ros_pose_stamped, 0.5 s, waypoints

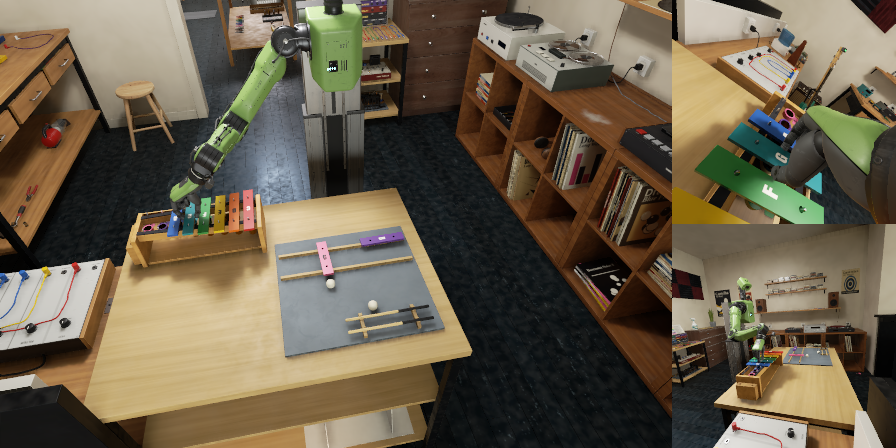R 488 -536 138, -1 -2 -100, 4 -100 2, 15, tips 16 26 124, 16 67 125, 7 45 63, -10 43 56. Base. Camera 1521 -167 981, -73 7 -68, 13 99 -3
pose: {position: {x: 0.4878, y: -0.5360, z: 0.1381}, orientation: {x: 1.000, y: 0.019, z: -0.003, w: 0.010}}
gripper: {position: 0.0147}
thumb: {thumb_x: 0.0159, thumb_y: 0.0263, thumb_z: 0.1242}
index: {index_x: 0.0160, index_y: 0.0674, index_z: 0.1255}
middle: {middle_x: 0.0066, middle_y: 0.0447, middle_z: 0.0630}
ring: {ring_x: -0.0099, ring_y: 0.0430, ring_z: 0.0558}
base: {forward: 0.0000, left: 0.0000, turn_left: 0.000}

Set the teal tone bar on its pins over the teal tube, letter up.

pose: {position: {x: 0.4878, y: -0.5359, z: 0.1385}, orientation: {x: 1.000, y: 0.019, z: -0.003, w: 0.010}}
gripper: {position: 0.0217}
thumb: {thumb_x: 0.0161, thumb_y: 0.0214, thumb_z: 0.1245}
index: {index_x: 0.0158, index_y: 0.0716, index_z: 0.1257}
base: {forward: 0.0000, left: 0.0000, turn_left: -0.001}
